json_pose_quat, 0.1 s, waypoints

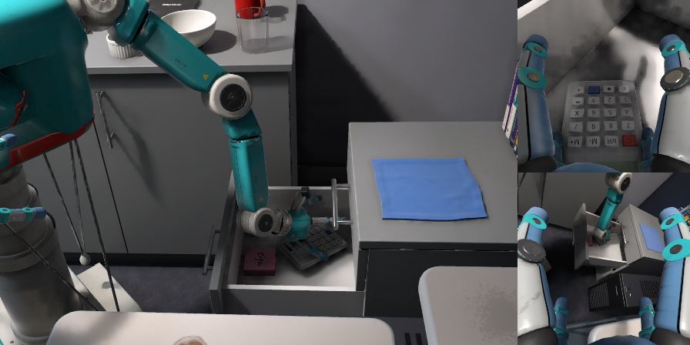R 392 -61 587, -31 85 -43, 95 28 -13, 126, tips 0 -73 123, 72 0 123, 0 72 123, -72 0 123. L 337 611 66, 15 84 -52, 76 25 61, 126, tips 0 73 123, 73 0 123, 0 -82 118, -76 0 121. Camera 1103 -178 1056, -63 50 -60, 65 76 -6
{"right": {"position": [0.392, -0.061, 0.587], "rotation": [0.460, -0.534, -0.655, -0.273], "gripper": 0.126, "thumb": [0.000, -0.073, 0.123], "index": [0.072, 0.000, 0.123], "middle": [0.000, 0.072, 0.123], "ring": [-0.072, 0.000, 0.123]}, "left": {"position": [0.337, 0.611, 0.066], "rotation": [0.144, -0.400, -0.776, -0.466], "gripper": 0.126, "thumb": [0.000, 0.073, 0.123], "index": [0.073, 0.000, 0.123], "middle": [0.000, -0.082, 0.118], "ring": [-0.076, 0.000, 0.121]}}

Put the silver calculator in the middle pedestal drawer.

{"right": {"position": [0.392, -0.060, 0.587]}, "left": {"position": [0.336, 0.612, 0.063], "rotation": [0.144, -0.397, -0.779, -0.464], "index": [0.072, 0.000, 0.123], "middle": [0.000, -0.074, 0.122], "ring": [-0.067, -0.001, 0.124]}}
